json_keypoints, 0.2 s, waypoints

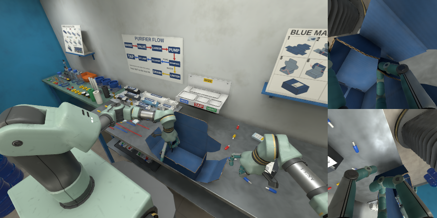R 477 -279 146, 3 28 -96, -53 82 22, 40, tips 0 -22 147, -18 -10 115, -36 21 146. L 500 99 57, 4 -1 -100, 38 93 1, 70, tips 0 -2 142, 98 -56 127, -9 -11 141. Base. Camera 22 -254 784, 63 50 -59, 57 -82 -8
{"right": {"points": [473.4, -313.3, 261.4, 493.3, -304.1, 139.6, 461.2, -254.7, 153.1], "thumb": [0.0, -22.5, 147.0], "index": [-17.6, -10.3, 115.3], "middle": [-36.4, 20.6, 146.3]}, "left": {"points": [495.6, 99.8, 176.5, 516.9, 140.6, 56.9, 483.0, 57.6, 56.2], "thumb": [0.0, -1.7, 142.0], "index": [97.5, -56.3, 126.7], "middle": [-8.7, -11.1, 140.6]}, "base": [0.0, 0.0, 0.000]}

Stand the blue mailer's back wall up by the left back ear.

{"right": {"points": [473.2, -342.8, 242.3, 493.7, -330.5, 120.8, 461.6, -281.2, 135.5], "thumb": [0.0, -21.0, 145.3], "index": [-19.0, -11.3, 108.5], "middle": [-36.2, 20.3, 146.3]}, "left": {"points": [495.3, 99.8, 171.0, 517.8, 142.2, 51.7, 483.0, 56.6, 50.5], "thumb": [0.0, -15.2, 132.5], "index": [96.5, -56.1, 127.5], "middle": [3.3, 3.9, 131.0]}, "base": [0.0, 0.1, 0.000]}
